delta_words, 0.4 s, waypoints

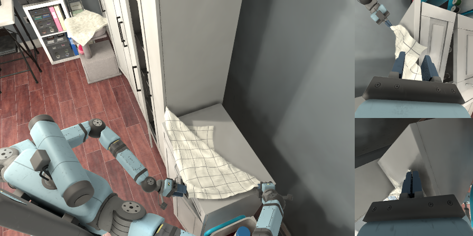R 405 1245 519, -3 70 71, 3 71 -70, 2. L 10 1264 505, 94 34 -6, -34 94 0, 39. Camera 2162, -1 79 61, 100 1 0

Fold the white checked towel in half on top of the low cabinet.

R right 0 tipaway 0 close 2 L left 23 up 5 away 1 tipaway 0
